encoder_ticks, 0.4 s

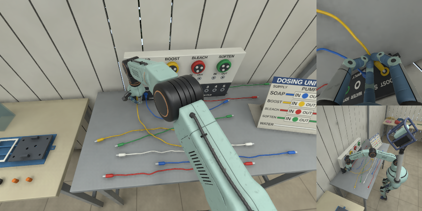R joints -23 55 50 -5 63 3, 626 260 64, 8 0 -100, 93 36 7, 0, tips 0 -4 147, 11 6 146, -5 5 148. Torso joints 278. Base. Head -6 49. Camera 50 202 676, 66 -7 -75, -10 -99 0
1789,2678,2619,1988,2768,2085,0,0,-4,147,11,6,146,-5,5,148,278,0,0,2048,1981,2603

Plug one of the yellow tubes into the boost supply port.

1779,2639,2704,1951,2672,2204,17,0,15,135,-10,-6,132,20,-11,129,278,0,0,2048,1981,2603
